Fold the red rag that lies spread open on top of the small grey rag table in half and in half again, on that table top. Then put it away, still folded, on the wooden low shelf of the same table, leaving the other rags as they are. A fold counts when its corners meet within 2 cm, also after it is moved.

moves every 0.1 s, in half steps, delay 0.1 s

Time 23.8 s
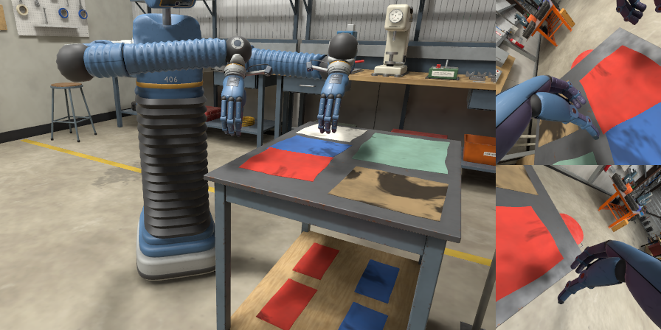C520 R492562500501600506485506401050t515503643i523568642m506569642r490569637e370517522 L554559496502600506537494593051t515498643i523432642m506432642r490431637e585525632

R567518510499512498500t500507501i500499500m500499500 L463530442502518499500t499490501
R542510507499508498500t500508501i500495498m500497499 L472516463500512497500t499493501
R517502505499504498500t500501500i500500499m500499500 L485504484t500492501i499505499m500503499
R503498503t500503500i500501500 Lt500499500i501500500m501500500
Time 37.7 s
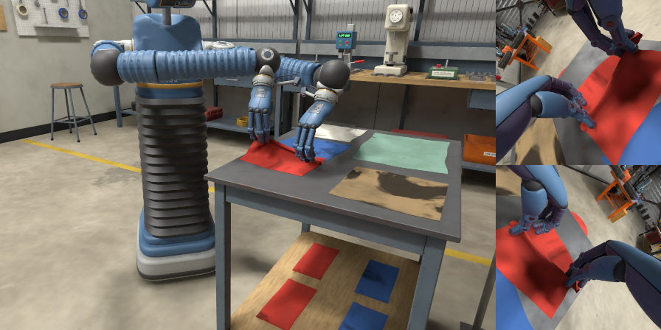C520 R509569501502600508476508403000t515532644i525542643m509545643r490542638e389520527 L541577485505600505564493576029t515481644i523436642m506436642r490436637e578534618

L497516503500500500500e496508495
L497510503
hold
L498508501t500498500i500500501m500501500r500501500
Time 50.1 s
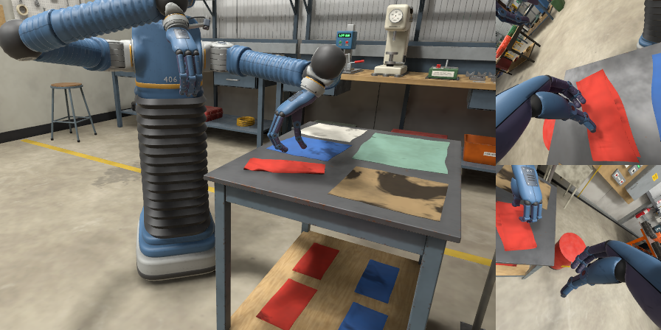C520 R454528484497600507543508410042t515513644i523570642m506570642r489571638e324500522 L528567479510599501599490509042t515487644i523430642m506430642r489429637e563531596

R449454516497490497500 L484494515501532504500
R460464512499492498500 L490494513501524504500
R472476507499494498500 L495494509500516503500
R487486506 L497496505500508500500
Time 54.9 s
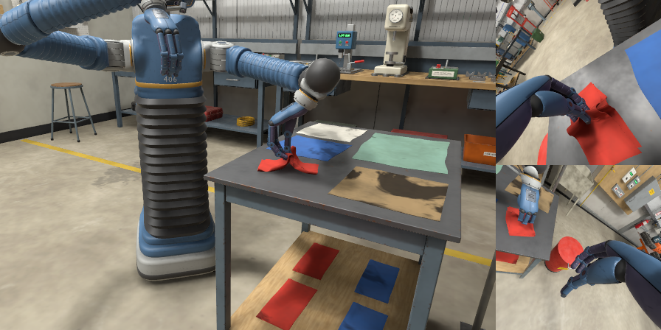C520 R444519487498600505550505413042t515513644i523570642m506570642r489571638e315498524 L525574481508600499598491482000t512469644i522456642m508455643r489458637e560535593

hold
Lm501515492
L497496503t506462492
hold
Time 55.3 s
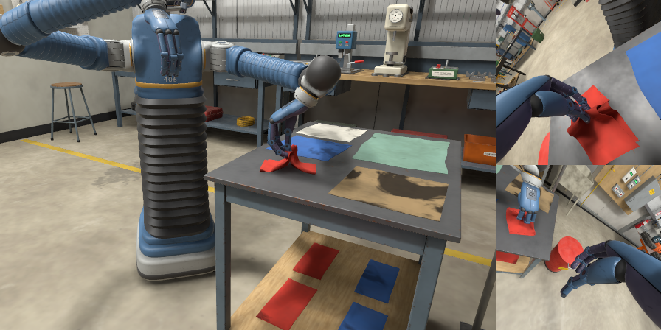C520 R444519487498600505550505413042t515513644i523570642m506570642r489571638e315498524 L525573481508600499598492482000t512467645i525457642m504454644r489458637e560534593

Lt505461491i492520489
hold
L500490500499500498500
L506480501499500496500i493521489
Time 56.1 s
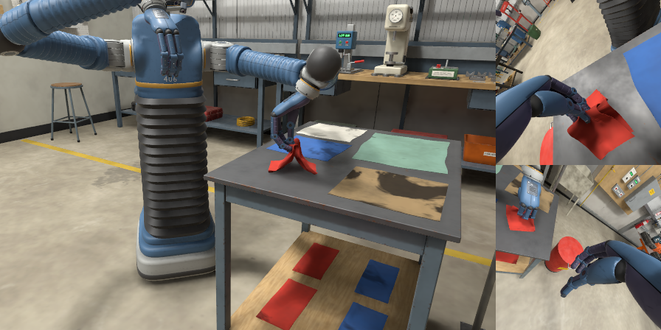C520 R444519487498600505550505413042t515513644i523570642m506570642r489571638e315498524 L529565480515599497597484483000t512468644i524456643m507454644r489458637e560527593

L532436495498500481500
L539452494496500480500
L539470497496500483500
L532484498497500487500
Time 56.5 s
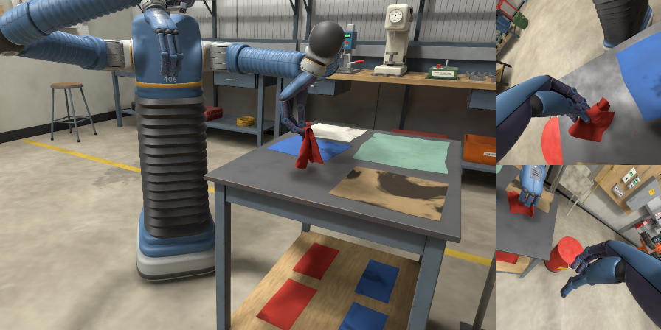C520 R444519487498600505550505413042t515513644i523570642m506570642r489571638e315498524 L537554479529596495594471483000t513468644i524456643m507454644r489458637e560519592

L520492499498500491500
L507496499
L498496501500500497500
hold
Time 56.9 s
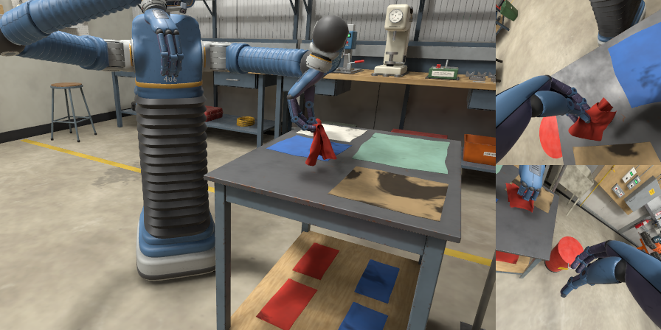C520 R444519487498600505550505413042t515513644i523570642m506570642r489571638e315498524 L542553478533594494593466484000t513468644i524456643m507454644r489458637e560519592

hold
hold
hold
hold
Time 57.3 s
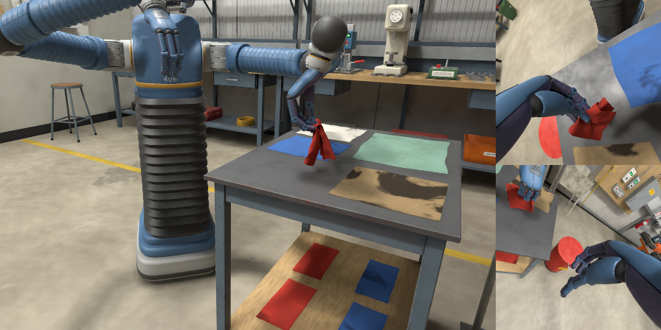C520 R444519487498600505550505413042t515513644i523570642m506570642r489571638e315498524 L541553478534594494592466483000t513468644i524456643m507454644r489458637e560518592

hold
hold
hold
hold
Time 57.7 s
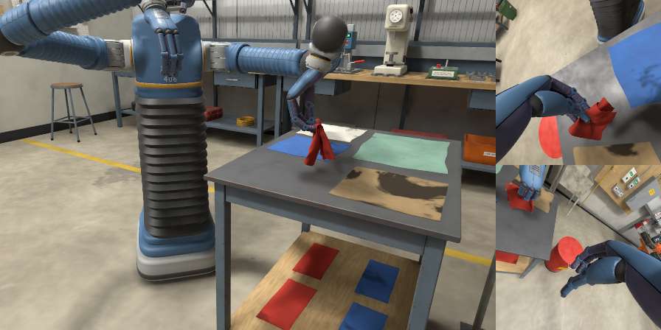C520 R444519487498600505550505413042t515513644i523570642m506570642r489571638e315498524 L541553478534594494592466483000t513468644i524456643m507454644r489458637e560519592

hold
L487502503499500496500
L471512506498500491500
L454520510497500490500e496508495
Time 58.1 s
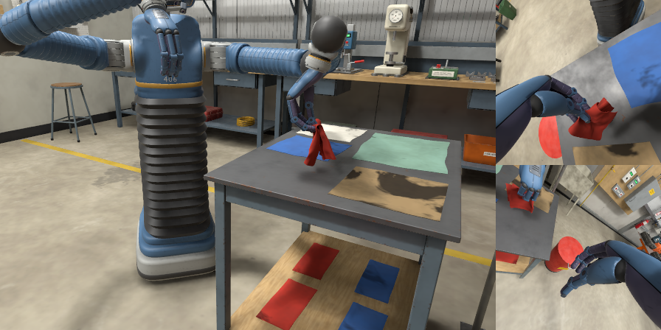C520 R444519487498600505550505413042t515513644i523570642m506570642r489571638e315498524 L541554478535594494592465484000t513468644i524456643m507454644r489458637e560519592

L438524512497500490500e495510494
L429520514499500493500e491514492
L426520514499500496500e488518489
L428522513e487518487
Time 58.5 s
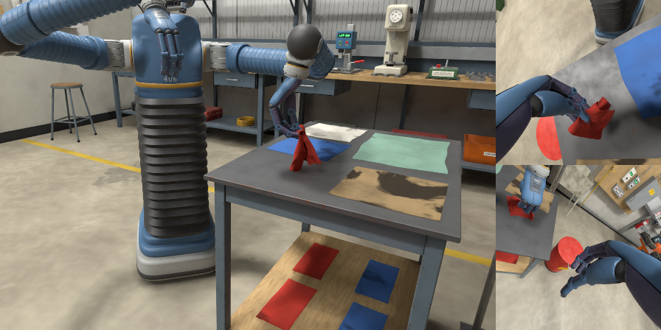C520 R444519487498600505550505413042t515513644i523570642m506570642r489571638e315498524 L528559481542591493589458484000t512468644i524456643m507454644r489458637e560521592

L430528513
L436534513
L442540511
L449544510
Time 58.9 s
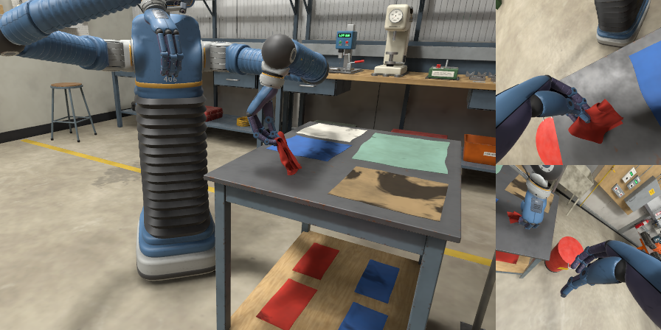C520 R444519487498600505550505413042t515513644i523570642m506570642r489571638e315498524 L514567483542590492589457484000t512468644i524456643m507454644r489458637e558526591

L454544510
L459540510
L462536508e487520490
L472524507500500497500
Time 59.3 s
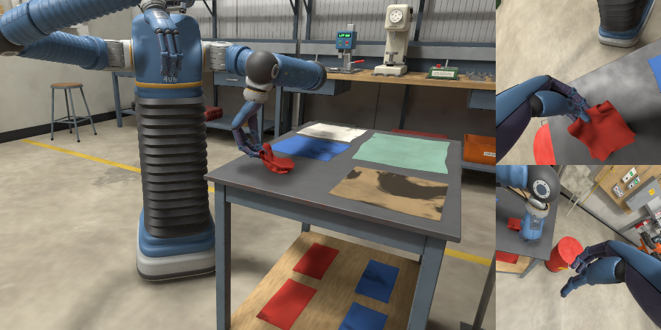C520 R444519487498600505550505413042t515513644i523570642m506570642r489571638e315498524 L505575485542590492589457484000t512468644i524456643m507454644r489458637e557530590

L481512505i493521488
Lt504471496i495513492m498509494r500496500
L500496500t503491500i498498497m498498497r500490500
L506494501t503505500i500488499m499489498r500489500
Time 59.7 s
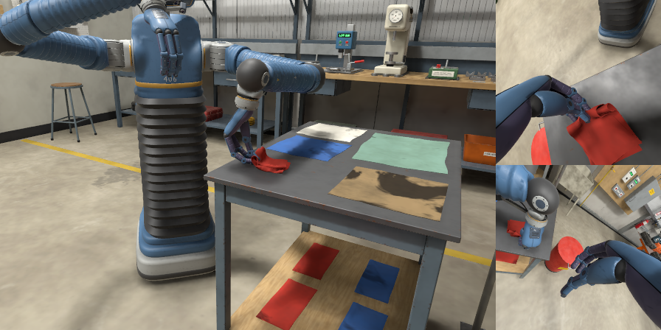C520 R444519487498600505550505413042t515513644i523570642m506570642r489571638e315498524 L501579485543590493588456484000t512468644i523456643m507454644r489458637e556531589

L506494501t503509500i500488499m500490498r500490500
L506494501t503512500i500490500m500492499r500492500
L504492502t501505500i500496500m500497500
L504492502t500502500m500500501
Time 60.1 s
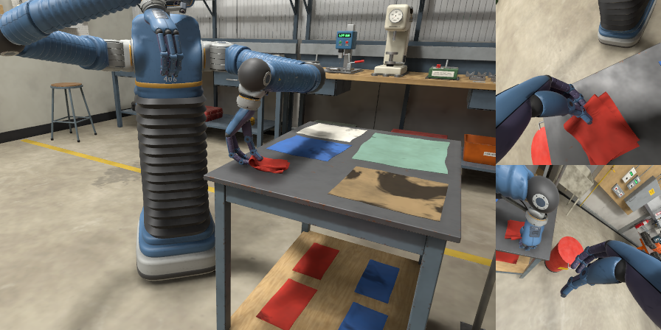C520 R444519487498600505550505413042t515513644i523570642m506570642r489571638e315498524 L502579485543590493589456484016t515473644i523442642m506442642r489444637e556531589

Lt499500500i500502500m500501500
Lm500501500
hold
hold
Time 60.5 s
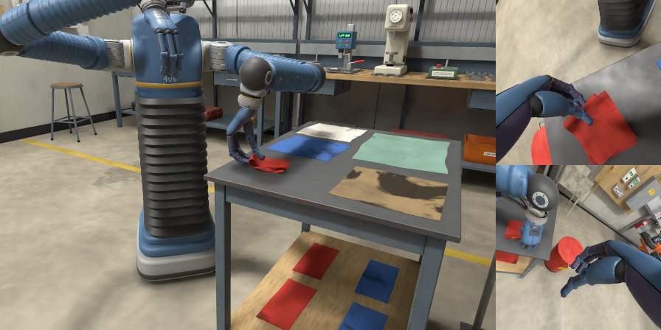C520 R444519487498600505550505413042t515513644i523570642m506570642r489571638e315498524 L503579485543590493589456484017t515475644i523443642m506442642r489442637e556531589

L503496500501500514500
L507498499504502527500
L508500501505514525500
L502498499502526512500
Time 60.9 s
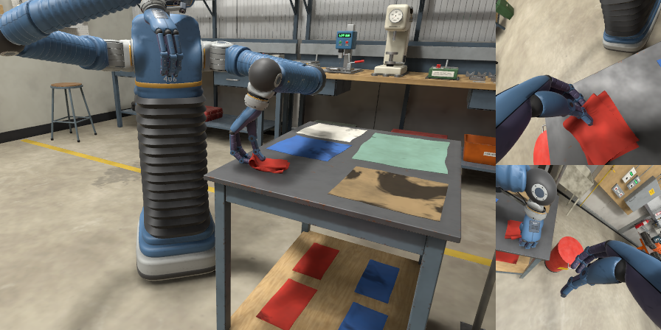C520 R444519487498600505550505413042t515513644i523570642m506570642r489571638e315498524 L504579485532595494593468482017t515475644i523443642m506442642r489442637e557533591

L497496500501532504500
L496496501502530499500
L498496501502520499500e487492485
hold
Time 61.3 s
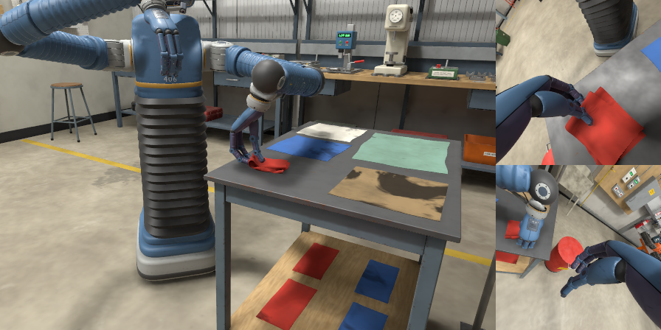C520 R444519487498600505550505413042t515513644i523570642m506570642r489571638e315498524 L503579484527596488587471461017t515475644i523443642m506442642r489442637e556533589

hold
hold
L493494504496498495500t500502500i500498500m500498500r500498500
L485492504494496489500
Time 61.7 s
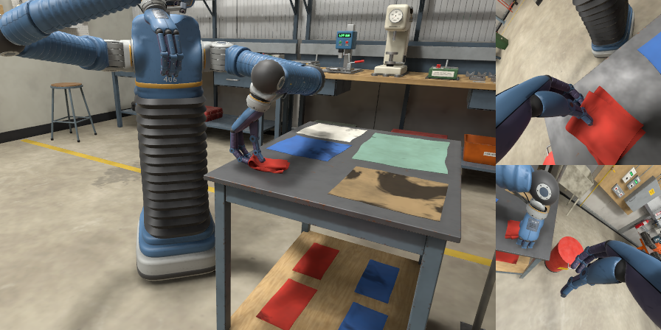C520 R444519487498600505550505413042t515513644i523570642m506570642r489571638e315498524 L503579484527596488587471461017t515475644i523443642m506442642r489442637e556533589

L479486506494494487500t500505500i500495500m500495500r500495500
L478478508496490493500t500502500i500498500m500499500r500499500
L490466503502490506500t500504500i500496500m500496500r500496500
L507458499508490519500t500506500i500495500m500495500r500495500
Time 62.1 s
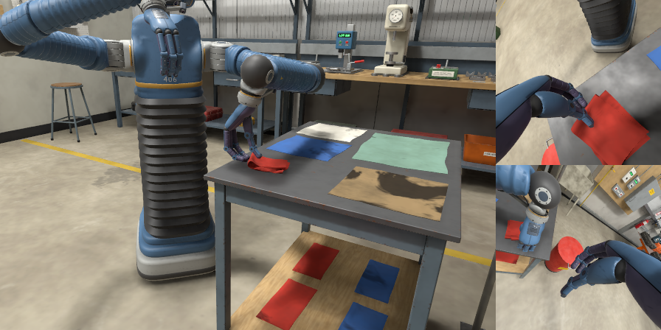C520 R444519487498600505550505413042t515513644i523570642m506570642r489571638e315498524 L500576485534593487587464467024t515478644i523439642m506439642r489438637e556531589

L516460497508492522500
L517470499505494519500t500503500
L510482500503498510500
hold
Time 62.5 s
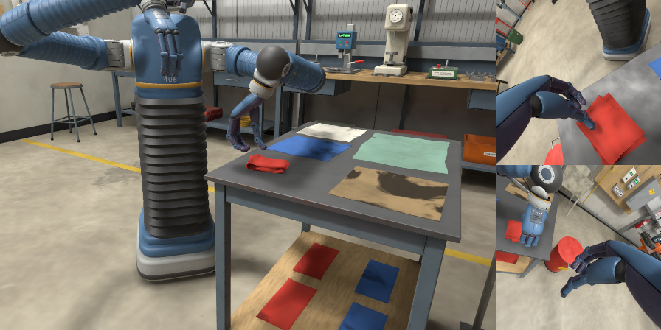C520 R444519487498600505550505413042t515513644i523570642m506570642r489571638e315498524 L502569485520598493593478470035t515484644i523434642m506434642r489433637e556531589

hold
L497496503500500500500
Lt500498500i500501500m500502500r500502500
L500496500500494500500t500495500i500504500m500505500r500505500
L503496497499488498500t500495500m500505500
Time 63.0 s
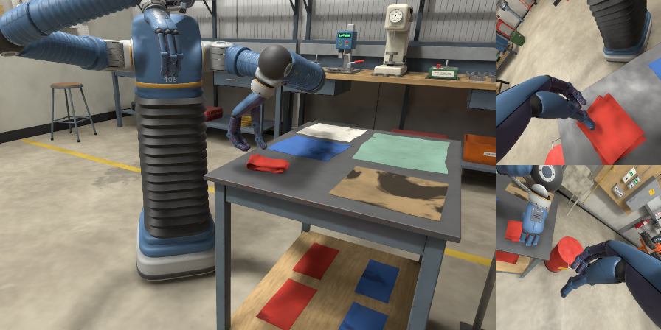C520 R444519487498600505550505413042t515513644i523570642m506570642r489571638e315498524 L502569485520598494593479470033t515483644i523434642m506435642r489434637e556531589

L506496495499478498500t500495500i500504500m500505500r500505500
L508496494500470497500t500496501m500501500
L509496492500464497500t501486500i499507498m500504498e503496503
L509496492499462498500t500500499i500502500m500501500
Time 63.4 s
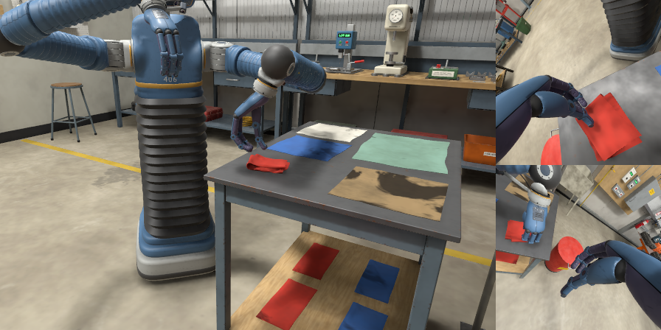C520 R444519487498600505550505413042t515513644i523570642m506570642r489571638e315498524 L504569483522597498597478487021t515476645i523439642m506440642r489440637e558531591

L509496492499462498500t500495499i500503499m500503499
L511498491500462497500t499507500i501498501m500499501
L512496490500462497500
L511496491500462497500t500505500
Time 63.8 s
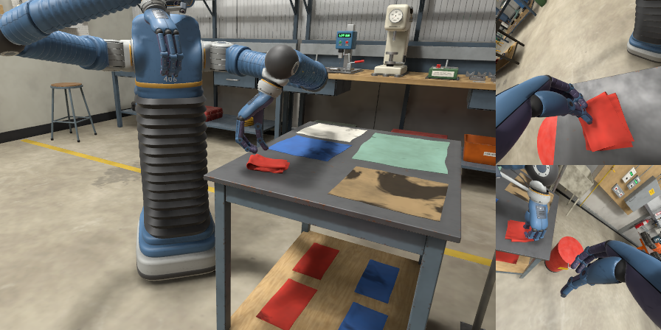C520 R444519487498600505550505413042t515513644i523570642m506570642r489571638e315498524 L506569482523597503597476511015t515472644i523442641m506442641r489440637e559530592

L511496491500462497500
L511496491499462496500e503494503
L511496491499462498500e503492500
L511496491500462497500
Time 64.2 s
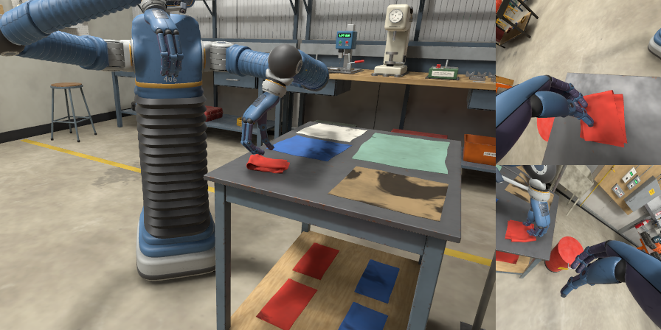C520 R444519487498600505550505413042t515513644i523570642m506570642r489571638e315498524 L510569480524597511587474541021t515477644i523441642m506441642r489440637e561529594

L510496490500462497500
L510494490500462497500
L511496491500462497500
L514496491502462499500
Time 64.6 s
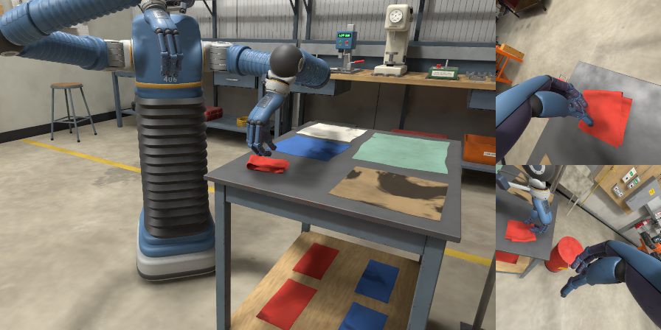C520 R444519487498600505550505413042t515513644i523570642m506570642r489571638e315498524 L512569477521596518572472563021t515477644i523441642m506441642r489440637e561527594

L514496491502462499500
L514496491500462497500e496492495
L511498491500462497500e495490494
L511496491502462499500
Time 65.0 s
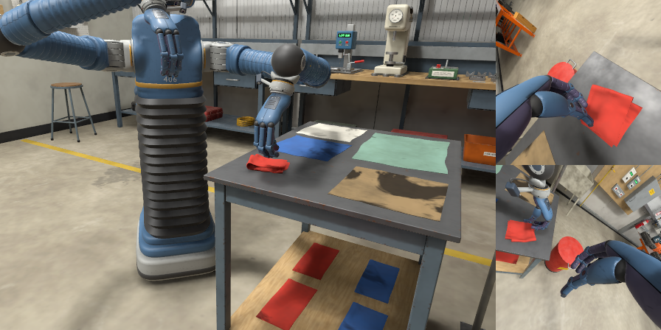C520 R444519487498600505550505413042t515513644i523570642m506570642r489571638e315498524 L514569476516596524554471579021t515477644i523441642m506441642r489440637e562526594

L511500491502462499500
L514502491502462499500
L512502493502464499500
L511500494502466499500
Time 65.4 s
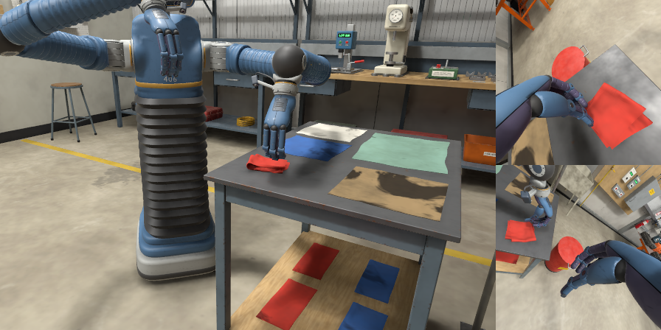C520 R444519487498600505550505413042t515513644i523570642m506570642r489571638e315498524 L517570474509595529529469591021t515477644i523441642m506441642r489440637e562525594

L506498495502474499500
L505498496502484499500
L502498499500492500500
hold
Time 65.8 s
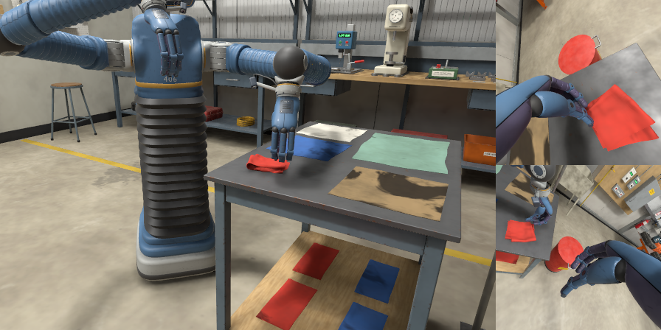C520 R444519487498600505550505413042t515513644i523570642m506570642r489571638e315498524 L519571472503595532511468594021t515477644i523441642m506441642r489440637e561525593

L497496503499500498500
L497496503
hold
hold
